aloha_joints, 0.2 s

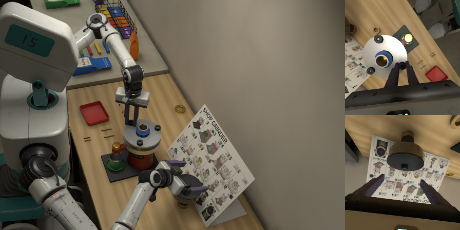R joints 60 55 -70 115 -147 46 -130, 603 -155 173, 78 34 -53, -40 92 1, 128. L joints 115 36 -105 113 -72 82 -39, 397 130 206, 0 0 -100, -93 37 0, 23. Torso joints 311. Base. Camera 171 -1042 1434, 23 68 -70, 97 -21 12
[1.999, 0.634, -1.841, 1.970, -1.257, 1.433, -0.680, 0.18, 1.048, 0.954, -1.225, 2.002, -2.572, 0.809, -2.276, 1.00, 0.311, 0.000, 0.000, 0.000]

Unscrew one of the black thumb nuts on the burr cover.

[2.035, 0.624, -1.880, 1.967, -1.235, 1.406, -0.185, 0.00, 1.049, 0.954, -1.225, 2.002, -2.570, 0.810, -2.277, 1.00, 0.311, 0.000, 0.000, 0.000]
